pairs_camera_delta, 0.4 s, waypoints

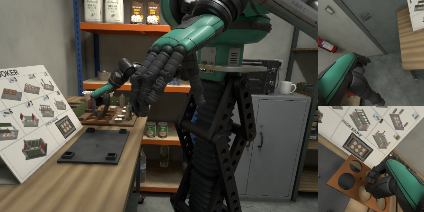R -241 34 903, -4 97 25, -100 -4 0, 3, tips 15 37 124, 24 55 125, 7 55 125, -10 42 56, -22 42 51. L 19 -6 348, -3 97 23, 88 -9 47, 96, tips 15 12 123, 21 -106 124, 4 -106 125, -13 -107 122, -28 -104 102. Base. Camera 1191, 3 -97 -24

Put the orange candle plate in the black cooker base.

R: position x=+24 y=+36 z=-112 rotation rx=+0.0 ry=-0.5 rz=-0.1 grip=-3 thumb thumb_x=+1 thumb_y=+13 thumb_z=-4 index index_x=-1 index_y=-6 index_z=-2 middle middle_x=-1 middle_y=-7 middle_z=-3 ring ring_x=+0 ring_y=+0 ring_z=+1 little little_x=+1 little_y=+0 little_z=+1 | L: position x=+0 y=+0 z=+0 rotation rx=+0.1 ry=+0.0 rz=+0.0 | base forward=+0 left=+0 turn_left=+0.0
